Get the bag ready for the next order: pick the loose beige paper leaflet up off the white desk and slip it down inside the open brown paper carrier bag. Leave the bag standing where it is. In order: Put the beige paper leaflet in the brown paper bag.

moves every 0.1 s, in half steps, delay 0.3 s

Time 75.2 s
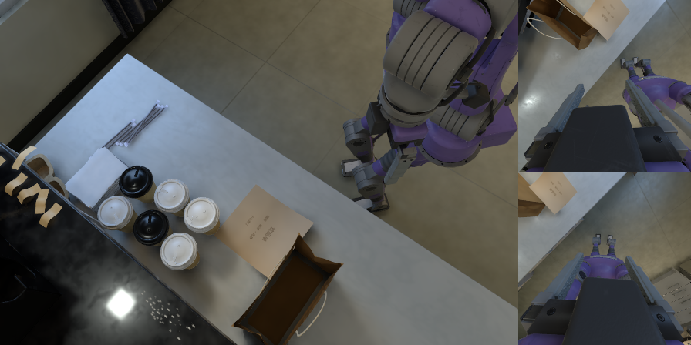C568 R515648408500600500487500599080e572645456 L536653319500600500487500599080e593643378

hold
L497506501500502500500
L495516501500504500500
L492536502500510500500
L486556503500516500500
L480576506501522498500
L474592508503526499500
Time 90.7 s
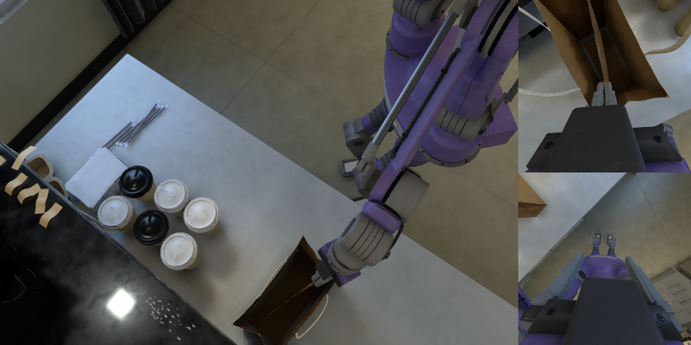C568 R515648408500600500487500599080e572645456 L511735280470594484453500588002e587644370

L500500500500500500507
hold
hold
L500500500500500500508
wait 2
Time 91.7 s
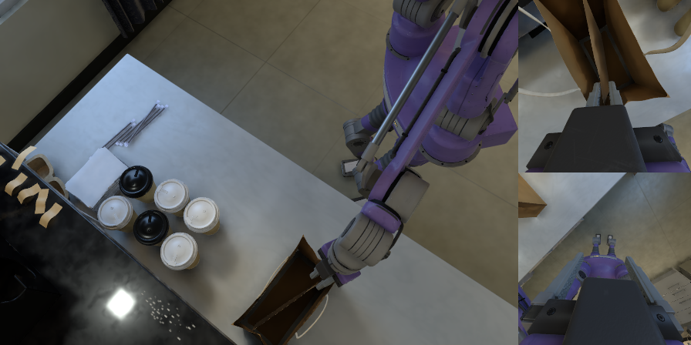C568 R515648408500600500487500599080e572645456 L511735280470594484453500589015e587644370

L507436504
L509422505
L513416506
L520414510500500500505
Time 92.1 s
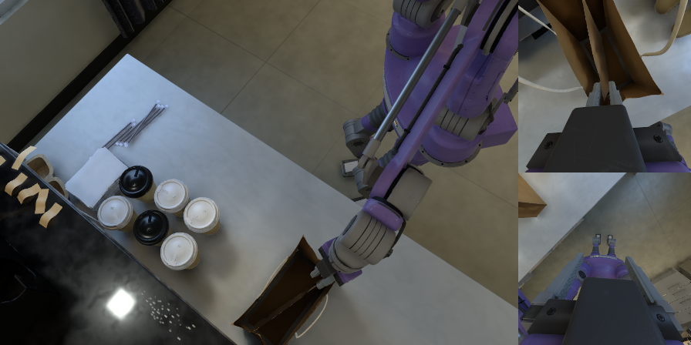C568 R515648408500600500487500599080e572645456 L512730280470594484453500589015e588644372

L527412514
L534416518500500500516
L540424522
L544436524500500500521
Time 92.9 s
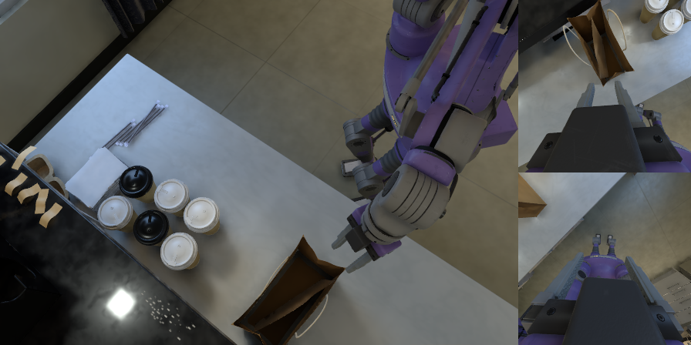C568 R515648408500600500487500599080e572645456 L523694286470594484453500588046e597642384

L527482514
L514490508
hold
hold
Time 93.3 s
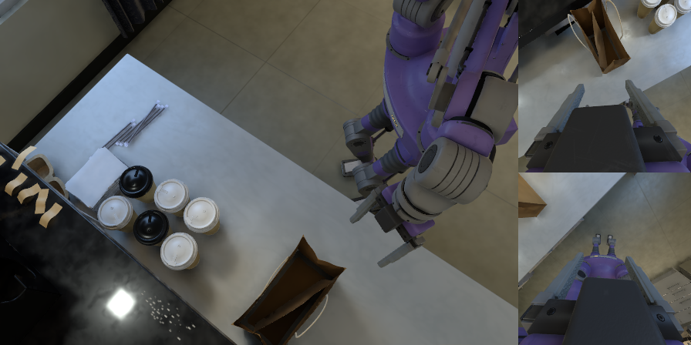C568 R515648408500600500487500599080e572645456 L534686292470594484453500589080e600643392

hold
hold
hold
hold
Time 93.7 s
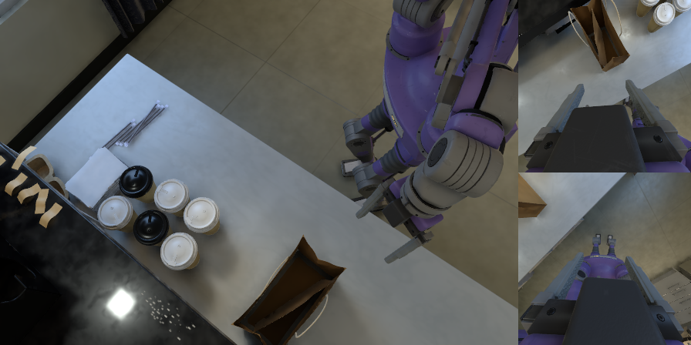C568 R515648408500600500487500599080e572645456 L535685293470594484453500589080e600643394

hold
hold
hold
hold
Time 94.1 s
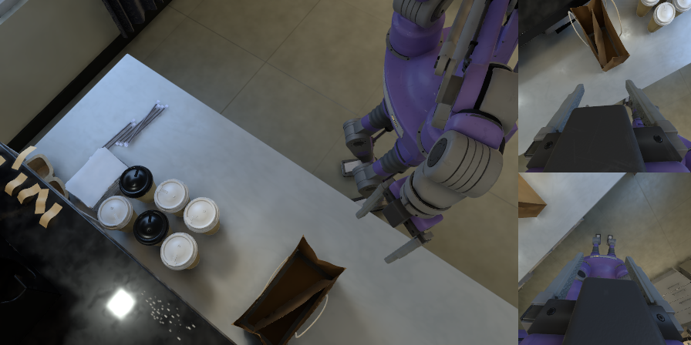C568 R515648408500600500487500599080e572645456 L535685293470594484453500589080e600643394

hold
hold
hold
hold
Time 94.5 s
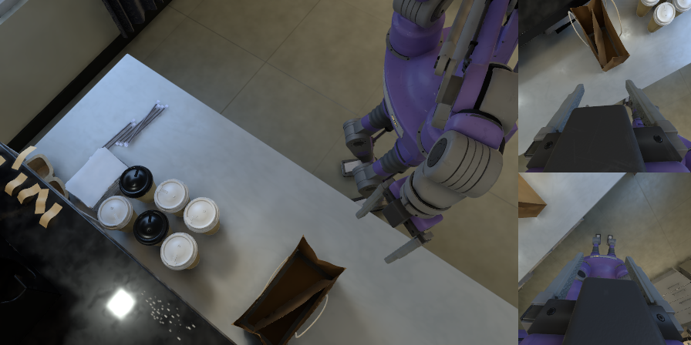C568 R515648408500600500487500599080e572645456 L535685293470594484453500589080e600643394

done
